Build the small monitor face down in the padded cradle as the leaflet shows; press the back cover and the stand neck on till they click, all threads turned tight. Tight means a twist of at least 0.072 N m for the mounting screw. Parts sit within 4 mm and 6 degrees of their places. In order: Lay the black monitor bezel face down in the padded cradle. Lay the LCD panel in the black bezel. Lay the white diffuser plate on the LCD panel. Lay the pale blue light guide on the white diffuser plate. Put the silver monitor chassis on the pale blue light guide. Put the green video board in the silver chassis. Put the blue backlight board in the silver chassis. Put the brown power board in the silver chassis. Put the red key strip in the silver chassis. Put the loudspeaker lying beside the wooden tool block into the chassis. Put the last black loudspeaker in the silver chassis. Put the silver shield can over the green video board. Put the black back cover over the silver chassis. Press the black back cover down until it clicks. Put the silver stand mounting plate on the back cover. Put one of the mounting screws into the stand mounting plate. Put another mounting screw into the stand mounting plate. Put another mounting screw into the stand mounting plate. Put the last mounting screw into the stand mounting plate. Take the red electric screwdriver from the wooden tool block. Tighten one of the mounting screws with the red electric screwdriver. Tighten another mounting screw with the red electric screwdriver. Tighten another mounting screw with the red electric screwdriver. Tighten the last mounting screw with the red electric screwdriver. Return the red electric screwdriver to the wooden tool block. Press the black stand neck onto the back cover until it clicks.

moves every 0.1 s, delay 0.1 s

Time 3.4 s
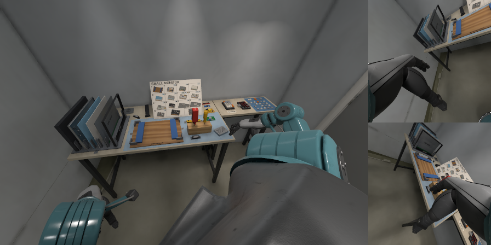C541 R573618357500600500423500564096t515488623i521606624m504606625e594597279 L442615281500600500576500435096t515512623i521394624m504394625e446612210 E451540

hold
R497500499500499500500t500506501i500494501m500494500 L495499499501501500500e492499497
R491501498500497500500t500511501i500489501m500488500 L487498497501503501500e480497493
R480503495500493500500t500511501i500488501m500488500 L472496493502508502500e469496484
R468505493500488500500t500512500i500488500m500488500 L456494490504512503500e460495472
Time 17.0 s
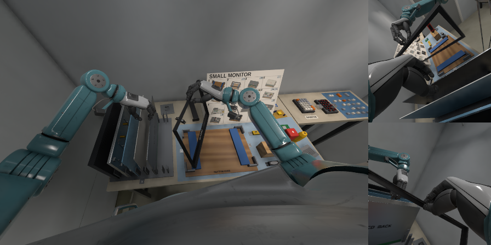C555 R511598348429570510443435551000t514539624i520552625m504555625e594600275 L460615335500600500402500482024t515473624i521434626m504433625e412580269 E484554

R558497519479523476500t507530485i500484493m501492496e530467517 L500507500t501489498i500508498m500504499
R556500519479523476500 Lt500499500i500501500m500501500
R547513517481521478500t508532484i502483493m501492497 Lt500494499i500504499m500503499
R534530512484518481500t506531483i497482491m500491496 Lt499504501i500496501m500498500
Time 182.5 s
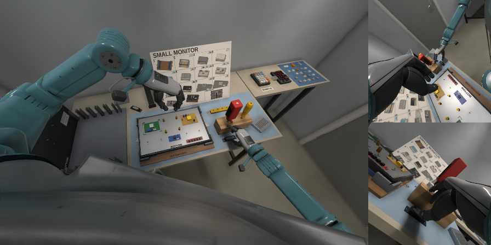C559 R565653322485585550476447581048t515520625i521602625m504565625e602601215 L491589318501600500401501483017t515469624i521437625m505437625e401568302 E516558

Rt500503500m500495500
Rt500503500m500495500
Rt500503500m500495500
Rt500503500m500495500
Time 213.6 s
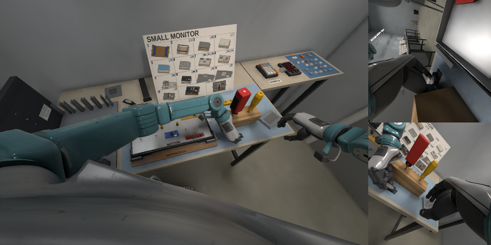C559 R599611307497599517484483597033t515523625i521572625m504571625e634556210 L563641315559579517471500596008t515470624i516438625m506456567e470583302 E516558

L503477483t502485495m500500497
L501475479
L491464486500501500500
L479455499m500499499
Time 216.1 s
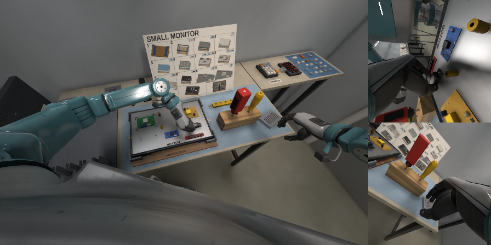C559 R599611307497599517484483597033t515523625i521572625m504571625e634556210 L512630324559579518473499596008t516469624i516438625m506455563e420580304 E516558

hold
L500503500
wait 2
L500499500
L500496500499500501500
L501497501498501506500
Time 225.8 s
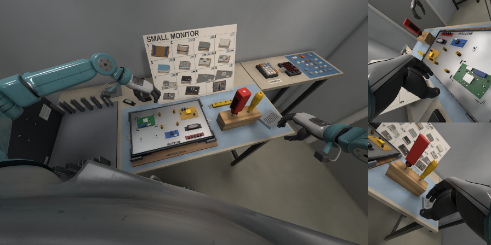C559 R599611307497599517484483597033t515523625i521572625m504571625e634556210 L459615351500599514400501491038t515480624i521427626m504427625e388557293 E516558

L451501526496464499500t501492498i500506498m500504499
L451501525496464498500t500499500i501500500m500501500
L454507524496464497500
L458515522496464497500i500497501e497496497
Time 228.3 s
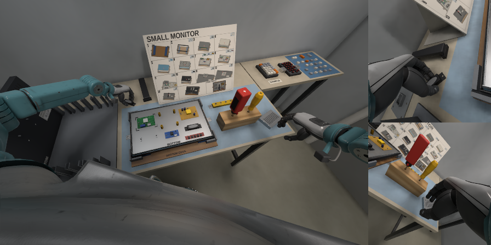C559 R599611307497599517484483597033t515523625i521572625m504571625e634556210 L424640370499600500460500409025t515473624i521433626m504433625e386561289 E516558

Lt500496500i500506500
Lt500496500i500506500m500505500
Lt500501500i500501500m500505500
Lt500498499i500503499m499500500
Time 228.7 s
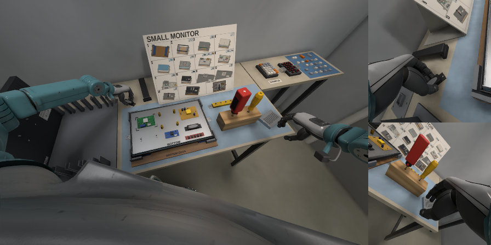C559 R599611307497599517484483597033t515523625i521572625m504571625e634556210 L424640370499600500460500409019t515472625i521438626m504437625e386561289 E516558

Lt501492498i500506498m500501499
Lt501485496i500509497m500502498
Lt501482495i499511496m501504498
Li499511496
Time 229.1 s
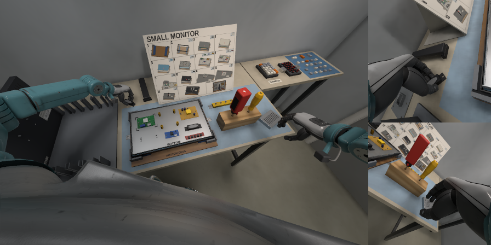C559 R599611307497599517484483597033t515523625i521572625m504571625e634556210 L424640370499600500460500409018t515471624i521439626m504437625e386561289 E516558

Lm500505498
Lt502484495
hold
hold
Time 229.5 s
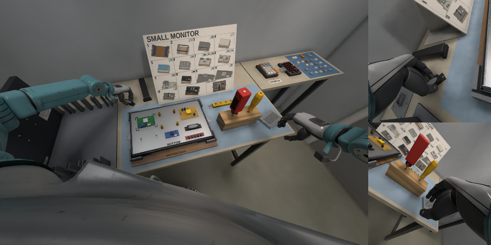C559 R599611307497599517484483597033t515523625i521572625m504571625e634556210 L424640370499600500460500409017t515470624i521439625m504438625e386561289 E516558

R497488488504497501500 L500488500
R495478476507494502500 L501477499
R493481469508494502500 L506473494501501500500
R492491469507494503500 L511478489501502499500
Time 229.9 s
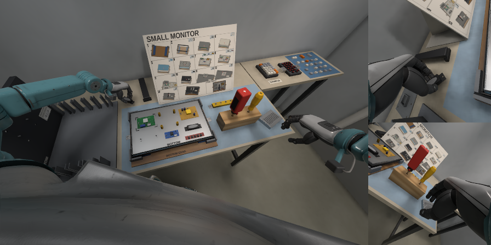C559 R598605301495597523479476595033t515523625i521572625m504571625e635548205 L424634370499600501460500409017t515470624i521439625m504438625e385559288 E516558

R491497469507494503500 L515481487501503499500
R492498469506494503500 L516482486501503499500
R493499473506494503500 L517485486501502499500
R495500478505495502500 L519488486501502499500
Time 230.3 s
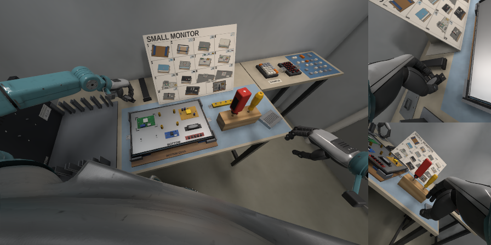C559 R594603289489594532473466590033t515523625i521572625m504571625e634531196 L430626364501600503456503410017t515470624i521439625m504438625e382555285 E516558

R496502481505496502500 L520490487501503499500
R496502482504496502500 L521490487501503499500
R496502484505495502500 L521490487501503499500
R499503497506494503500 L527491486501503498500
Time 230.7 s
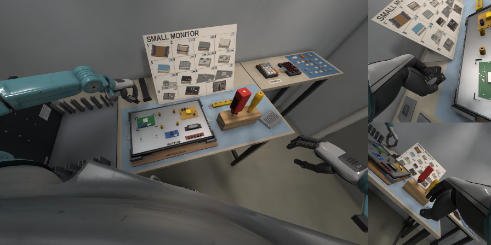C559 R592603281484591538468459585033t515523625i521572625m504571625e630533186 L439622359502600505453505412017t515470624i521439625m504438625e380553284 E516558

R504505513507494503500 L535493484501504498500
R507506522508493503500e503527512 L540494484502505498500
R505510513508493503500e502522509 L542493484502505499500e509509510
R500515498507494502500e500512503 L543492482502504499500e511511512
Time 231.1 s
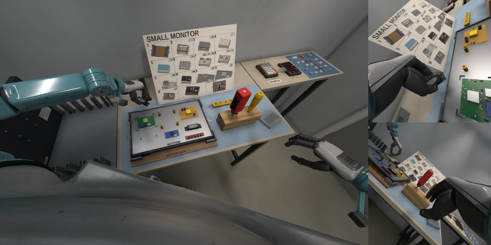C559 R593605286476586546462449577034t515523625i521572625m504571625e629544183 L453619352505600507448508415017t515470624i521439625m504438625e381555285 E516558

R497519488505496502500e502500505 L545492481502505498500e513514513
R498514490504498501500e504495507 L551492479503506497500e519519515
R500506497502499500500e502497505 L558490477503506498500
Re501499502 L557490477503506498500
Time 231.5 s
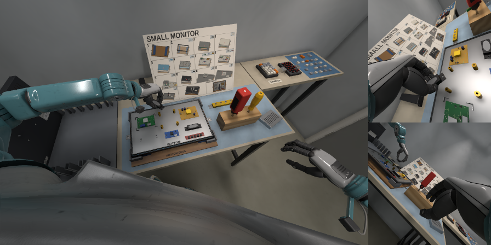C559 R592611283472582550460442571034t515523625i521572625m504571625e630546186 L474615344508599510442513420017t515470624i521439625m504438625e387561290 E516558

L551491479503506498500
L538494484502504498500
L525496490501502499500
L512498495
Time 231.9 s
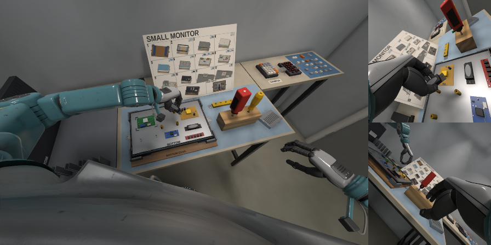C559 R593611283472582550459443571034t515523625i521572625m504571625e630545186 L493611336511599513437517424017t515470624i521439625m504438625e399570298 E516558

L504499498500501500500t503484495
hold
hold
B500499502
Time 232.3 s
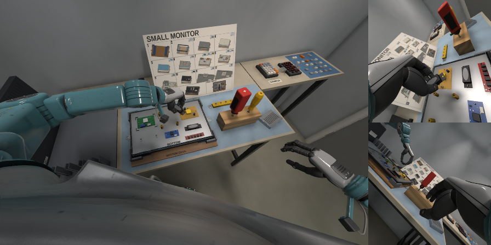C559 R593611283472582550459443571034t515523625i521572625m504571625e630545186 L495611336511599513436517425017t515470624i521438625m504438625e402572299 E516558

B498499511
B495498525
B492498539
B489497551
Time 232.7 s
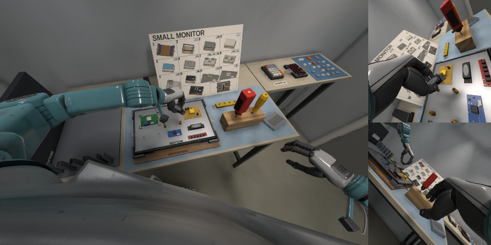C559 R593611283472582550459443571034t515523625i521572625m504571625e630545185 L495611336511599513436517425017t515470624i521438625m504438625e403572301 E516558

B487496561
B485495568
B485495572
B485495572
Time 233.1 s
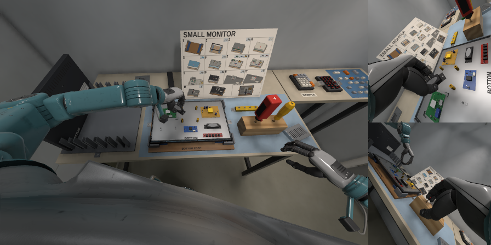C559 R593611283472582550459443571034t515523625i521572625m504571625e629545184 L495611336511599513436517425017t515470624i521438625m504438625e404572302 E516558

B486495570
B487495564
B488496555
B491497544
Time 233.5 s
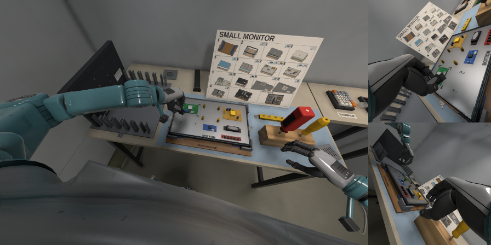C559 R593611283472582550459443571034t515523625i521572625m504571625e630545184 L495611336511599513436517425017t515470624i521438625m504438625e404572302 E516558

B494498531
B497499517
hold
hold
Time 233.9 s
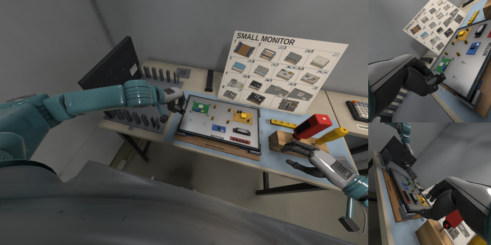C559 R593611283472582550459443571034t515523625i521572625m504571625e630545186 L495611336511599513436517425017t515470624i521438625m504438625e402572299 E516558

hold
hold
Lt501485495i500512496
hold
hold
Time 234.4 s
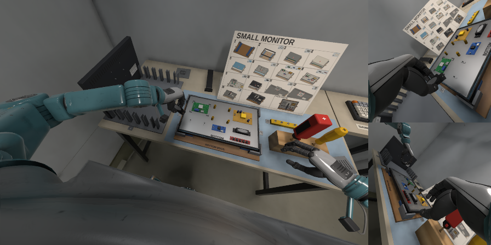C559 R593611283472582550459443571034t515523625i521572625m504571625e630545186 L495611336511599513436517425017t515470624i521439625m504438625e402572299 E516558

L510505499498495501500
L523512497496488502500
L538519495493481504500
L547524493492476505500
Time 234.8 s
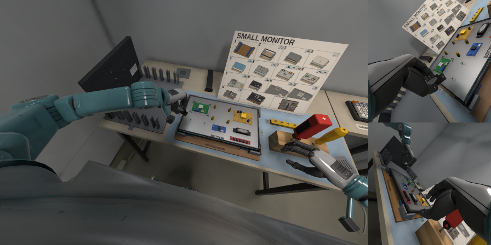C559 R593611283472582550459443571034t515523625i521572625m504571625e630545186 L500613335509599511442514420017t515470624i522439625m504438625e408576301 E516558

L546525493492476505500
L537524494494481504500e559516500
L521519497497489502500
L507513499499496501500
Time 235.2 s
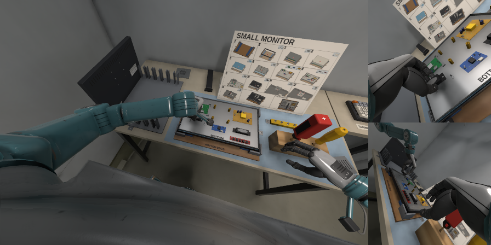C559 R592611283472582550459443571034t515523625i521572625m504571625e630545186 L517624332501600501470501405017t515470624i522439625m504438625e436587303 E516558

L500507499
hold
hold
hold
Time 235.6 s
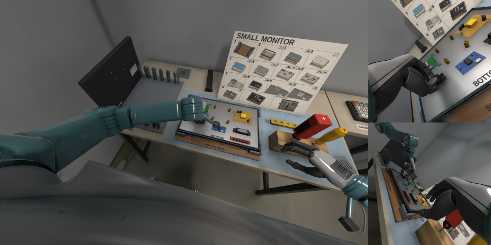C559 R593611283472582550459443571034t515523625i521572625m504571625e630545186 L519627332500600500473500404017t515470624i522439625m504438625e439588303 E516558

L501502500501498499500
L502505500501497499500
L502507500501497499500
L501506500
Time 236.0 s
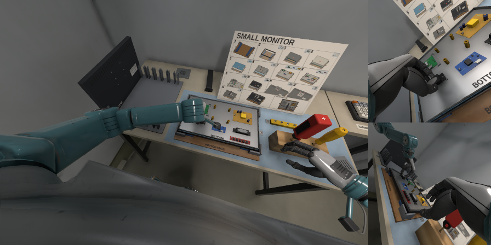C559 R593611283472582550459443571034t515523625i521572625m504571625e630545186 L519629332501600501476501403017t515470624i522439625m504438625e440589302 E516558

L500505500
L500504500
L500503500t503484496
hold
